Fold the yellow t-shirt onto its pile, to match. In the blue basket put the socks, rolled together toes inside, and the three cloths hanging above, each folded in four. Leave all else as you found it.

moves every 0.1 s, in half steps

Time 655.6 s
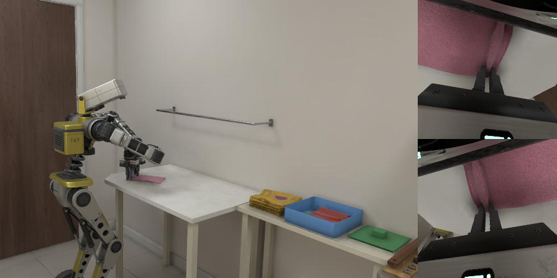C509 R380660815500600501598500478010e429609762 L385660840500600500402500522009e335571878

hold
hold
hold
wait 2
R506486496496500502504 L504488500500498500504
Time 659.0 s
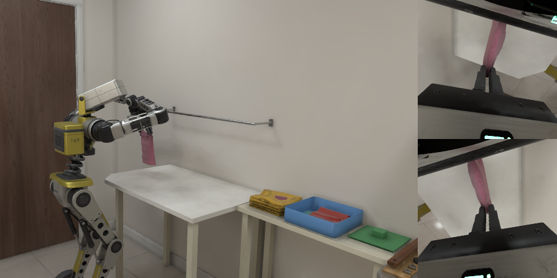C509 R409589834524594523568467565008e435551762 L391589852524594524432534435008e315531874

hold
hold
hold
hold
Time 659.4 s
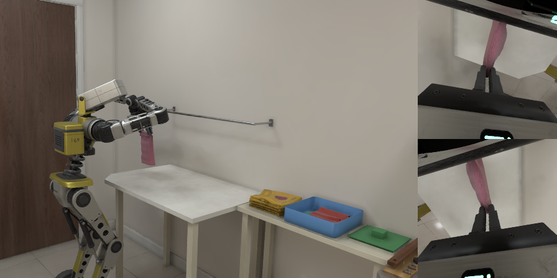C509 R409589834524594523569467565008e435551762 L391589852524594524432534435008e315531874

hold
hold
hold
hold
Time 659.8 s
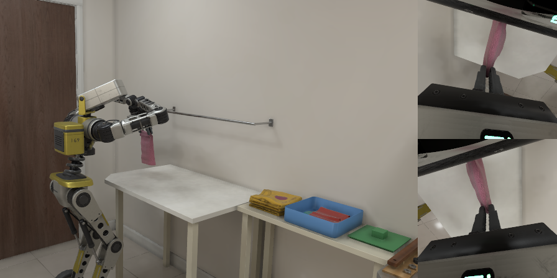C509 R409589834524594523569467565008e435551762 L391589852524594524432534435008e315532874

hold
hold
B499500500
B493500500
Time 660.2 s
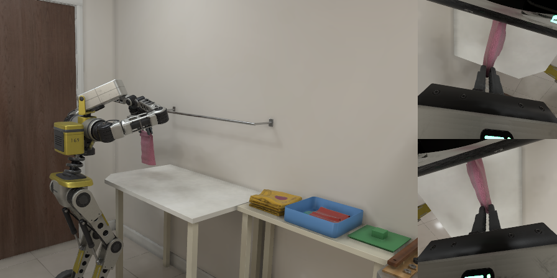C509 R409589834524594523569467565008e435551762 L391589852524594524432534435008e315532874

B479500500
B463500500
B452500500
B449500500
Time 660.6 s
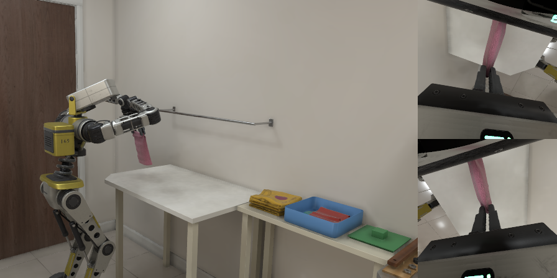C509 R397589822524594523569467565008e425551753 L379589841524594524432534435008e305532865

B453500500
B464500500
B481500500
B495500498
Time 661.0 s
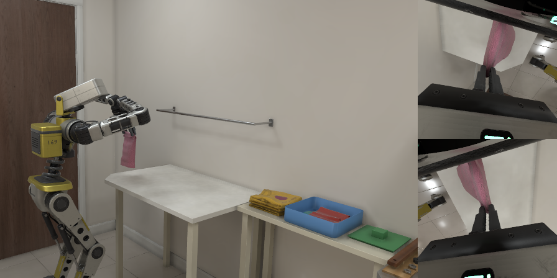C509 R387588813524594523569466565008e413551742 L369588831525594524432534435008e293531854

B502500493
B502500486
B501500479
B500500472
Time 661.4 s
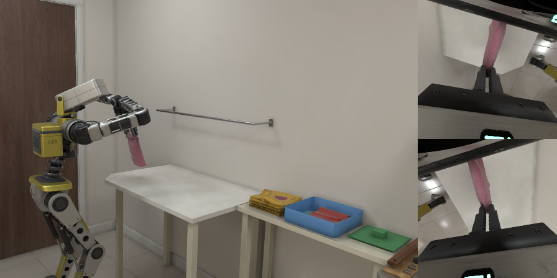C509 R391589810525594522572467561008e413551738 L374589829526594522429534438008e298532854

R502500498 L500500500 B499500466
B499500459
B500500453
B500500447
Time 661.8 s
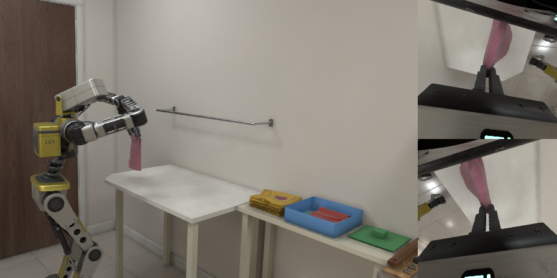C509 R398589797528594518579467552008e411551725 L384589819528594519422534447008e310532854

L502500500 B500500442
B500500437
B500500432
R502500498 L500500500500502500500 B500500428
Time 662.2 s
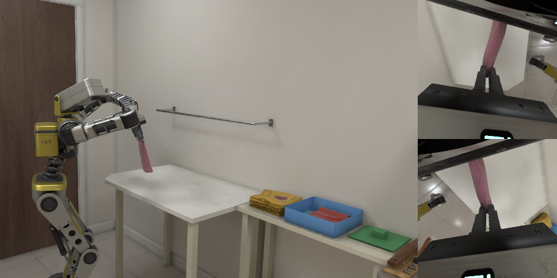C509 R406589778531594513587467536008e405551704 L396589801531594513413534463008e330531850

B500500424
R500500498 B500500421
B500500419
B500500417
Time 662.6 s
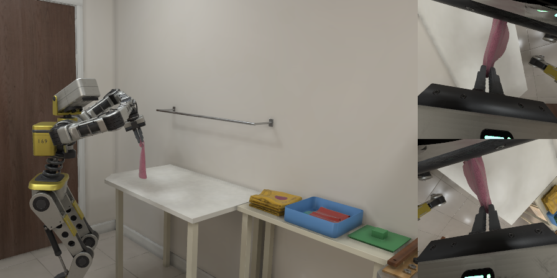C509 R410589752533594505593467515008e392551681 L406589777533594505407534485008e353532840

B500500415
B500500414
R500500498500502500504 B500500414
B500500415
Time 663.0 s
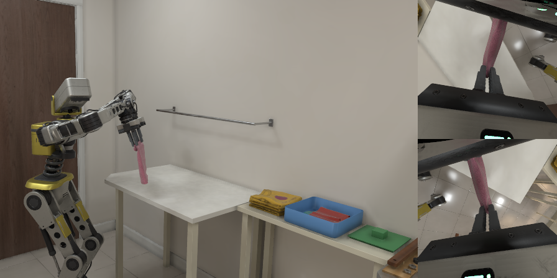C509 R407589724533594497594467490008e372551660 L410589749534594497406534510008e374532824

B500500416
B500500417
B500500419
B500500421
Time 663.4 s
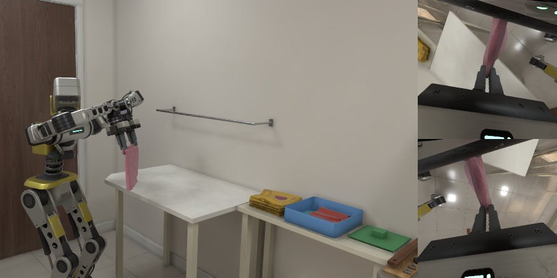C509 R398589698531594489588467467008e348551645 L407589723532594488412534532008e391532804

B500500424
B500500428
R500500500 B500500433
B500500437
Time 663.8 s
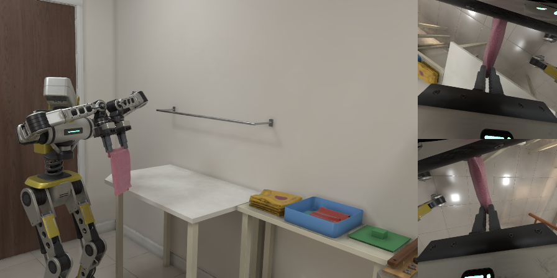C509 R385589679528594482580467449008e324551637 L399589701529594482420534550008e400532783

B500500442
B500500448
R500500502 L500500502 B500500454
B500500459
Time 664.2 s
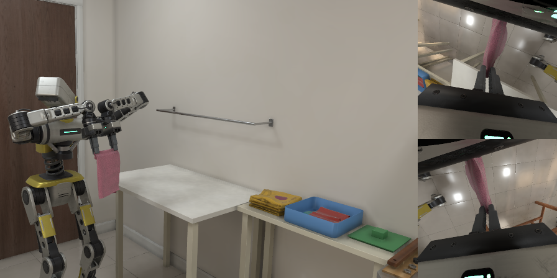C509 R374589667525594478571467438008e307551635 L390589687526594478429534561008e405532766

B500500465
B500500473
B500500480
L502500502 B500500486
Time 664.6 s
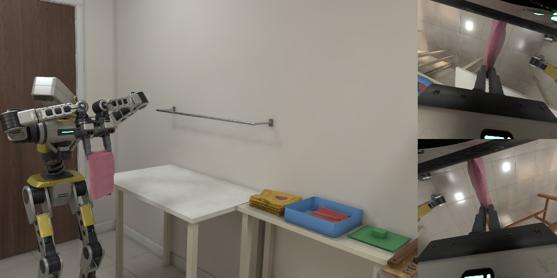C509 R367589662523594476566467433008e297551635 L386589680524594476434534567008e406532757

R502500500
B502500498
B506500500
B511500500
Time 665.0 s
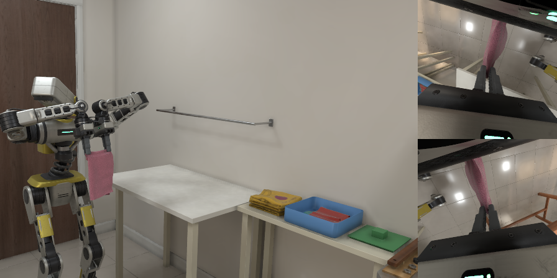C509 R368589660523594476566467432008e296551634 L386589679524594476434534567008e407532756

B517500500
B523500500
B528500500
B533500500
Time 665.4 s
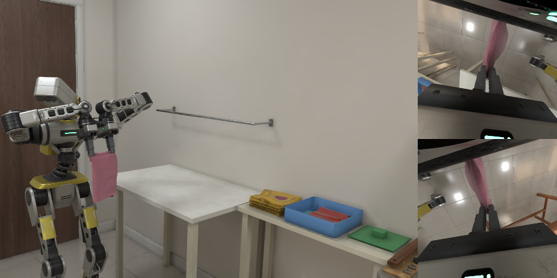C509 R375589653523594476566467432008e303551628 L393589671524594476434534567008e413532749

B538500500
B542500500
B547500500
B551500500
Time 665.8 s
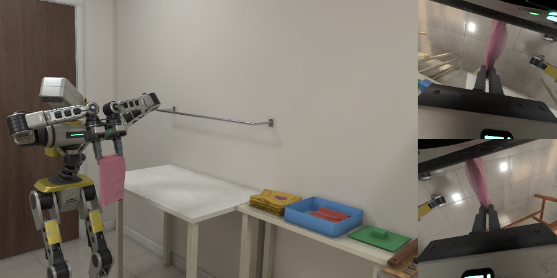C509 R388589640523594476566467432008e315551615 L406589658524594476434534567008e426532736

B555500500
B559500500
B562500500
B565500500
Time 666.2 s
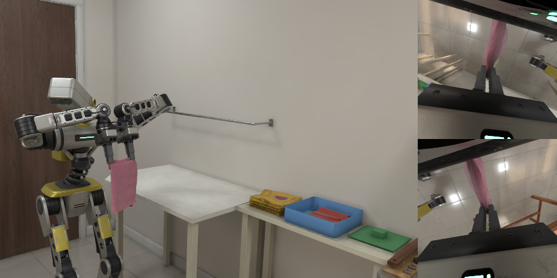C509 R406589621523594476566467432008e333551597 L424589639524594476434534567008e443532719

B568500500
B570500500
B572500500
B574500500
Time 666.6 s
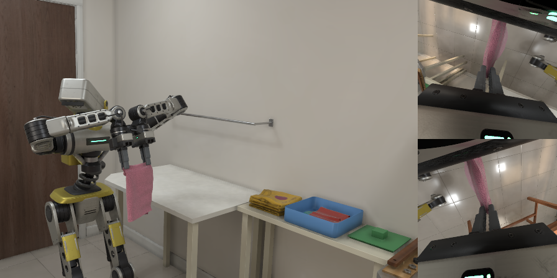C509 R428589599523594476566467432008e353551576 L446589618524594476434534567008e464532697

B575500500
B575500500
B575500500
B575500500
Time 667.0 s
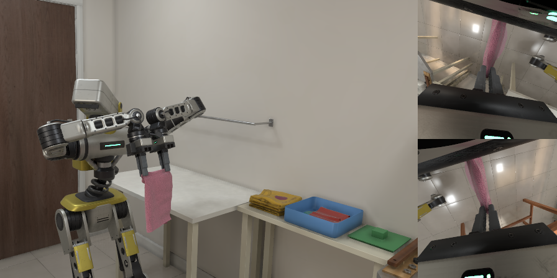C509 R450589576523594476566467432008e376551553 L468589595524594476434534567008e486532674

B575500500
B575500500
B573500500
B571500500
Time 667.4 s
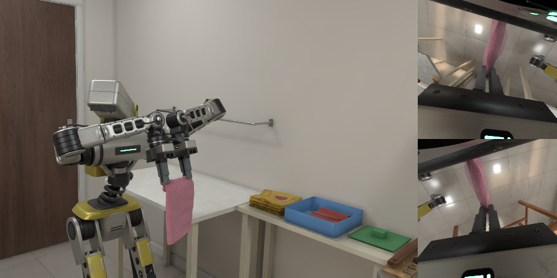C509 R472589553523594476566467432008e398551530 L491589572524594476434534567008e509532651

B569500500
B567500500
B564500500
B560500500
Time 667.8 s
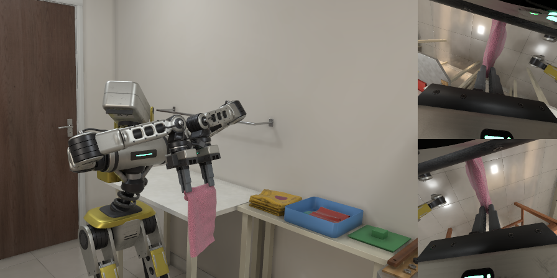C509 R492589533523594476566467432008e419551509 L510589551524594476434534567008e529532631

B557500500
B553500500
B549500500
B545500500
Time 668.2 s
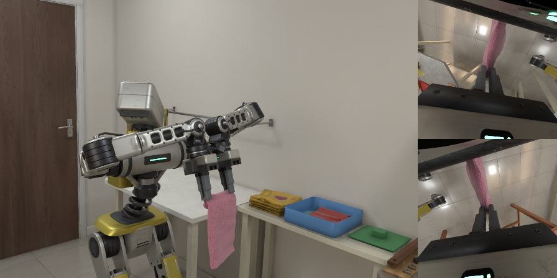C509 R506589519523594476566467432008e435551492 L524589537524594476434534567008e545532614

B541500500
B536500500
B530500500
B525500500
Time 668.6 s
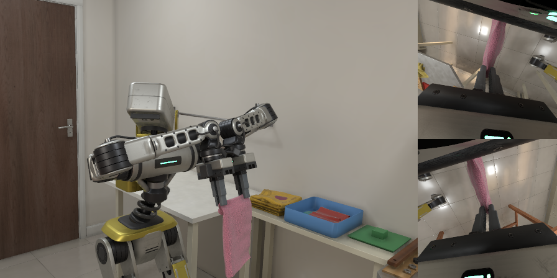C509 R518589507523594476566467432008e446551481 L536589525524594476434534567008e556532603

B520500500
B514500500
B509500500
R498498502
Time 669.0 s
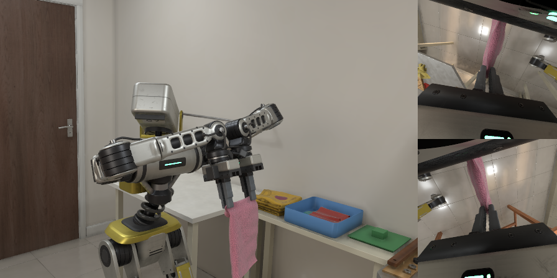C509 R522589503523594476566467432008e450551476 L540589521524594476434534567008e561532598

B502500503
B504500509
B509500517
B513500524
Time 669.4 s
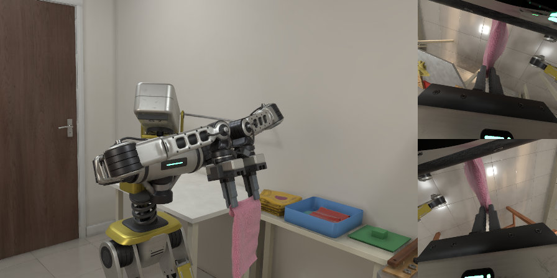C509 R526589504524594477568467435008e454551475 L544589523525594477432534565008e562532599

L504502500 B516500531
R502500500 L502500502 B519501537
L502500502500498500500 B522501543
B525501549
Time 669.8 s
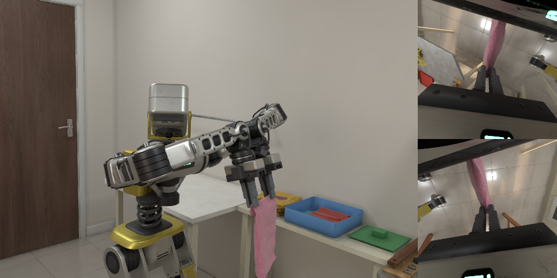C509 R542589507527594480575467443008e473551470 L557589528527594480424534556008e566532606

R500500500498498500500 B528501555
R500500500 B531502560
L502500502 B533502565
B535502569
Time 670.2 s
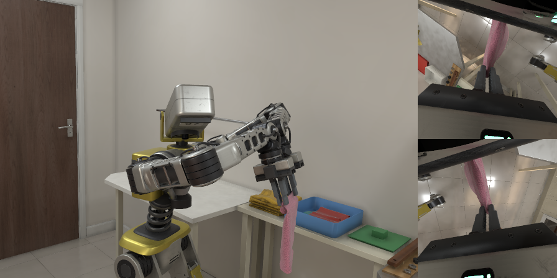C509 R566589516530594485584466458008e503551467 L577589539531594485415534541008e571532617

B537502573
B539503576
B540503580
B541503582
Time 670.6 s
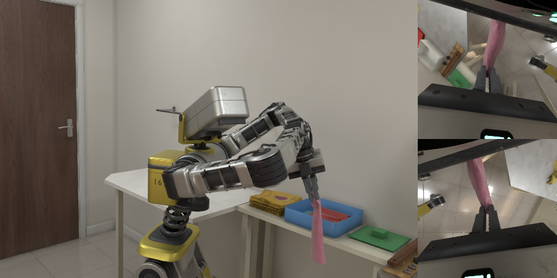C509 R594589533533594492592466479008e542551471 L599589558533594492408534521008e575532632

B542503584
R500500500 L500500502 B543504585
B544504586
B544504586
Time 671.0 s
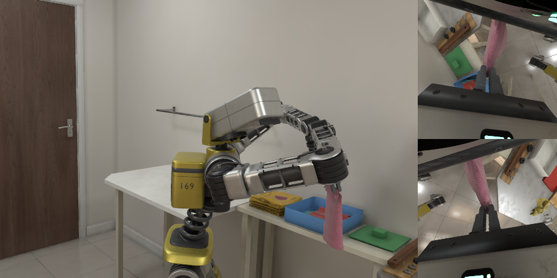C509 R618589558534594501594466502008e584551485 L617589584534594501406534497008e575532649

B543503585
B542503584
B541503583
B541503581
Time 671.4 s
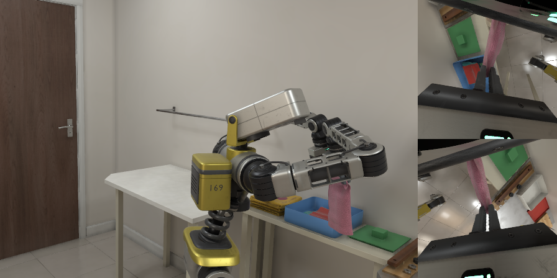C509 R635589588533594509591466526008e620551510 L627589613533594509410534474008e571532666

B540503577
B538503574
B535502571
B533502567
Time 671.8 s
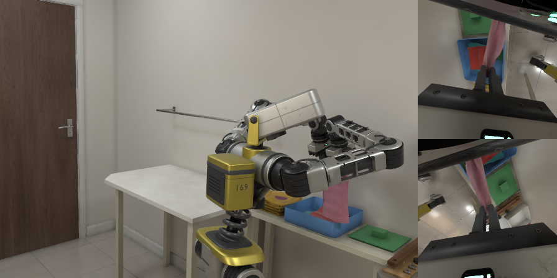C509 R643589618530594516583466545007e647551538 L631589640530594516418534455008e563532680

B531502562
R500500498 L500500500502500500504 B529501556
B526501551
B523501545
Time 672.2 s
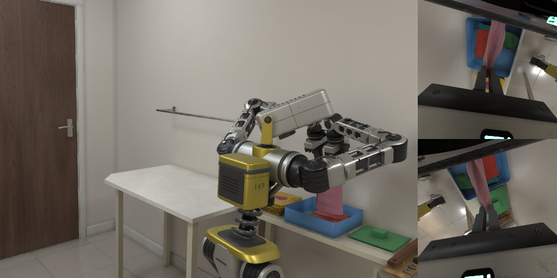C509 R645589640527594521574466558007e662551564 L629589660527594521426534442008e556532689

B520501539
B516500532
L500498498 B513500526
R500498496 B510500519
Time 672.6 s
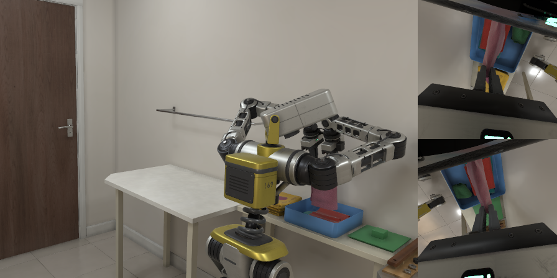C509 R645589653525594523569466564007e669551580 L627589671525594524431534436008e551532693

B506500512
R502500498 L500500500 B502500506
R500500496500500500500 L500500498
R500500498
